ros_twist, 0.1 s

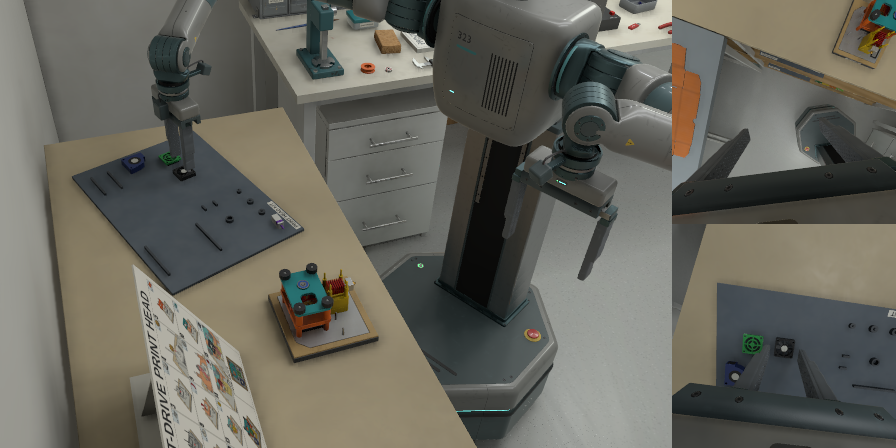R 555 -484 56, 0 0 -100, 16 99 0, 52. L 454 346 251, 0 0 -100, 0 -100 0, 128. Base. Camera 1342 647 1043, -58 -49 -66, -67 74 4

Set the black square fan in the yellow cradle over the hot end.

right_twist: {linear: {x: 0.000, y: 0.000, z: -0.035}, angular: {x: 0.00, y: 0.00, z: 0.00}}
right_gripper: {position: 0.052}
left_twist: {linear: {x: 0.000, y: 0.000, z: 0.000}, angular: {x: 0.00, y: 0.00, z: 0.00}}
left_gripper: {position: 0.128}
cmd_vel: {linear: {x: 0.000, y: 0.000}, angular: {z: 0.00}}
